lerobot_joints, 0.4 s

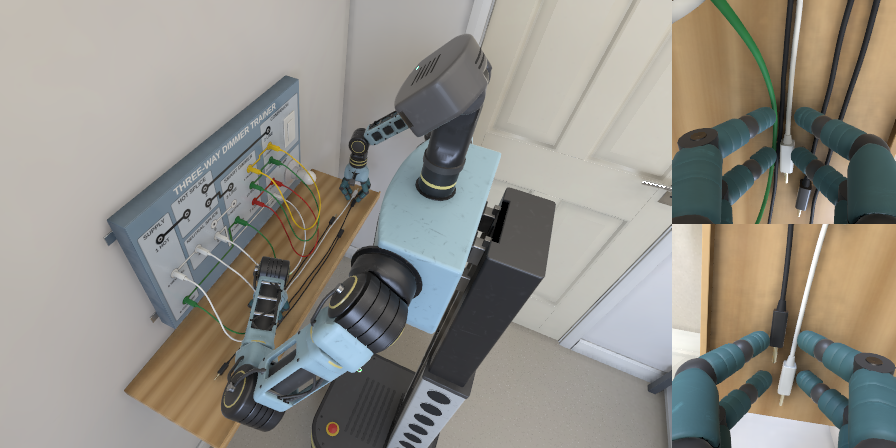R joints 64 79 -106 91 89 -49 -1, 361 -458 24, -2 7 -100, 98 20 -1, 20, tips 19 -18 131, 19 18 131, -19 18 131, -19 -18 131. L joints 32 33 -73 106 31 -80 71, 380 85 22, 17 -3 -98, -98 -4 -17, 13, tips 19 15 130, 19 -14 130, -19 -14 130, -19 14 131. Torso joints 799. Base. Camera 2 545 1016, 26 -62 -74, -90 -43 5
{"right_j1.pos": 64.4, "right_j2.pos": 79.4, "right_j3.pos": -105.9, "right_j4.pos": 90.5, "right_j5.pos": 88.6, "right_j6.pos": -49.3, "right_j7.pos": -0.7, "right_grip.pos": 18, "right_thumb_x.pos": 18.5, "right_thumb_y.pos": -18.4, "right_thumb_z.pos": 131.2, "right_index_x.pos": 18.6, "right_index_y.pos": 18.0, "right_index_z.pos": 131.0, "right_middle_x.pos": -18.6, "right_middle_y.pos": 18.2, "right_middle_z.pos": 131.0, "right_ring_x.pos": -18.6, "right_ring_y.pos": -18.0, "right_ring_z.pos": 131.3, "left_j1.pos": 32.0, "left_j2.pos": 33.2, "left_j3.pos": -72.8, "left_j4.pos": 106.2, "left_j5.pos": 31.5, "left_j6.pos": -80.2, "left_j7.pos": 70.8, "left_grip.pos": 12, "left_thumb_x.pos": 18.8, "left_thumb_y.pos": 15.4, "left_thumb_z.pos": 130.4, "left_index_x.pos": 18.6, "left_index_y.pos": -14.0, "left_index_z.pos": 130.3, "left_middle_x.pos": -18.6, "left_middle_y.pos": -14.0, "left_middle_z.pos": 130.2, "left_ring_x.pos": -18.6, "left_ring_y.pos": 13.9, "left_ring_z.pos": 130.5, "t1.pos": 798.6, "forward.pos": 0.0, "left.pos": 0.0, "turn_left.pos": 0.0}

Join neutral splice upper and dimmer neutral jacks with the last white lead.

{"right_j1.pos": 63.2, "right_j2.pos": 78.0, "right_j3.pos": -106.2, "right_j4.pos": 88.6, "right_j5.pos": 89.6, "right_j6.pos": -47.9, "right_j7.pos": -2.1, "right_grip.pos": 19, "right_thumb_x.pos": 18.5, "right_thumb_y.pos": -18.7, "right_thumb_z.pos": 131.6, "right_index_x.pos": 18.6, "right_index_y.pos": 17.9, "right_index_z.pos": 130.6, "right_middle_x.pos": -18.6, "right_middle_y.pos": 18.9, "right_middle_z.pos": 131.8, "right_ring_x.pos": -18.6, "right_ring_y.pos": -18.0, "right_ring_z.pos": 131.3, "left_j1.pos": 30.7, "left_j2.pos": 33.9, "left_j3.pos": -73.5, "left_j4.pos": 107.9, "left_j5.pos": 29.7, "left_j6.pos": -80.2, "left_j7.pos": 72.2, "left_grip.pos": 14, "left_thumb_x.pos": 18.5, "left_thumb_y.pos": 15.4, "left_thumb_z.pos": 131.3, "left_index_x.pos": 18.6, "left_index_y.pos": -15.8, "left_index_z.pos": 131.1, "left_middle_x.pos": -18.6, "left_middle_y.pos": -15.7, "left_middle_z.pos": 131.1, "left_ring_x.pos": -18.6, "left_ring_y.pos": 15.5, "left_ring_z.pos": 131.3, "t1.pos": 798.5, "forward.pos": 0.0, "left.pos": 0.0, "turn_left.pos": 0.0}
